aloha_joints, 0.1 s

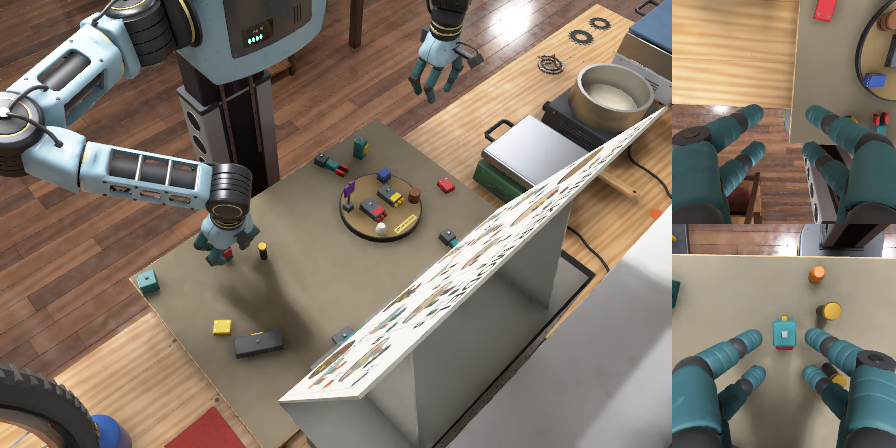R joints 101 74 -122 125 -89 81 137, 313 -290 940, -26 -1 -97, -3 100 0, 34, tips 18 -25 131, 19 25 131, -19 25 131, -19 -25 131. L joints 108 74 -106 136 -86 87 -26, 343 237 1045, 0 0 -100, 4 -100 0, 34, tips 18 25 131, 19 -25 131, -19 -25 131, -19 25 131. Torso joints 766. Base. Camera 853 -526 1796, -42 40 -81, 67 74 2
[1.887, 1.283, -1.855, 2.376, -1.500, 1.521, -0.457, 0.30, 0.018, 0.025, 0.131, 0.019, -0.025, 0.131, -0.019, -0.025, 0.131, -0.019, 0.025, 0.131, 1.762, 1.300, -2.127, 2.180, -1.549, 1.412, 2.392, 0.30, 0.018, -0.025, 0.131, 0.019, 0.025, 0.131, -0.019, 0.025, 0.131, -0.019, -0.025, 0.131, 0.766, 0.000, 0.000, 0.000]

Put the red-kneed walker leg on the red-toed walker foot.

[1.887, 1.283, -1.855, 2.376, -1.500, 1.522, -0.457, 0.30, 0.018, 0.025, 0.131, 0.019, -0.025, 0.131, -0.019, -0.025, 0.131, -0.019, 0.025, 0.131, 1.756, 1.296, -2.130, 2.179, -1.553, 1.405, 2.394, 0.31, 0.018, -0.025, 0.131, 0.019, 0.026, 0.131, -0.019, 0.024, 0.131, -0.019, -0.025, 0.131, 0.766, 0.000, 0.000, 0.000]
